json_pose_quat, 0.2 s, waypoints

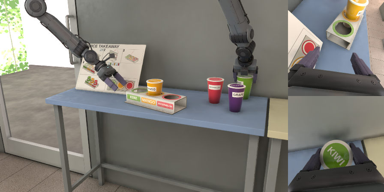R 545 -454 97, 57 21 -80, 34 -94 0, 80. L 127 24 69, 30 -68 -67, -91 -41 0, 94. Base. Camera -711 -1023 411, 67 69 -29, 71 -70 -3
{"right": {"position": [0.545, -0.454, 0.097], "rotation": [0.057, -0.934, -0.164, -0.313], "gripper": 0.080}, "left": {"position": [0.127, 0.024, 0.069], "rotation": [0.220, 0.767, -0.497, 0.342], "gripper": 0.094}, "base": [0.000, 0.000, 0.000]}

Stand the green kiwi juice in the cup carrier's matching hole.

{"right": {"position": [0.545, -0.454, 0.105], "gripper": 0.076}}
